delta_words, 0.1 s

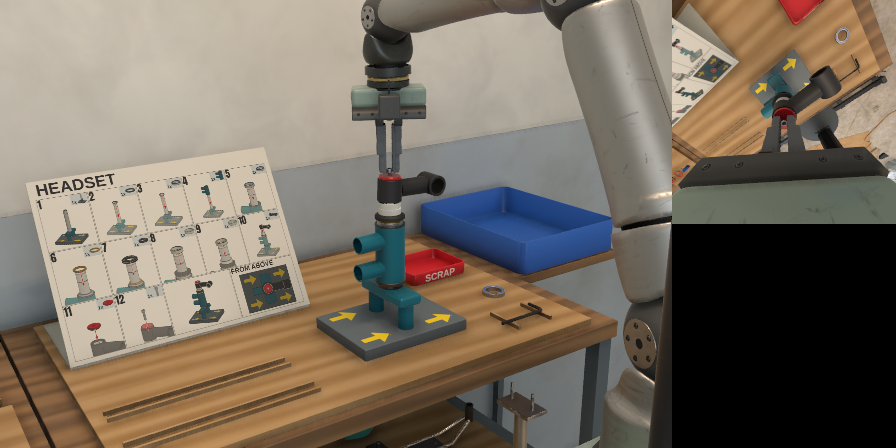R 74 288 1200, 0 100 0, 100 0 -3, 9. Camera 581, -1 30 95, 100 3 0

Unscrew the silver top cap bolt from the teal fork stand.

R up 1 ccw 26 close 9
